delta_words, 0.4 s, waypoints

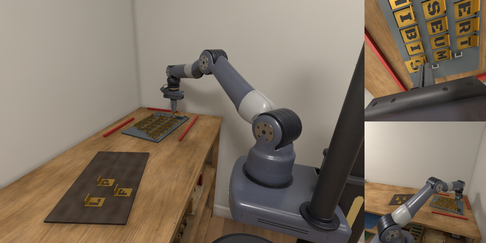R -47 396 1122, 0 100 -1, -91 0 41, 2. Base. Camera 468, 0 39 92, 100 -1 0

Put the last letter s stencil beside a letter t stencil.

R right 18 down 18 away 43 cw 2 close 2 B500500500
